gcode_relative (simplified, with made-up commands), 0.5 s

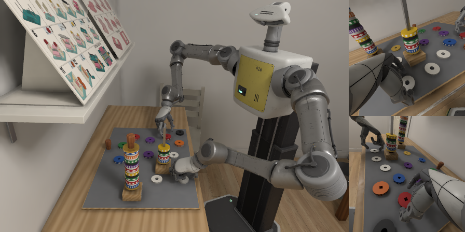R 426 -250 902, -19 29 -94, 89 45 -4, 41, tips 13 12 129, 16 90 131, 7 47 80, -11 44 71. L 493 99 889, -20 -28 -94, -88 46 5, 34, tips 14 -16 126, 16 -85 127, 7 -47 80, -11 -43 71. Base. Camera 882 816 1569, -38 -82 -44, -92 40 5

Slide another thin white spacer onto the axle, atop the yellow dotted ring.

T1 G91 G1 X0.0 Y0.0 Z0.0 A0.0 B0.0 C0.0 S41.2
T2 G91 G1 X0.2 Y0.3 Z-12.5 A0.0 B0.0 C0.0 S26.6
T2 M100 (thumb) 0.3 -1.9 -1.0
T2 M100 (index) 0.8 6.6 -1.0
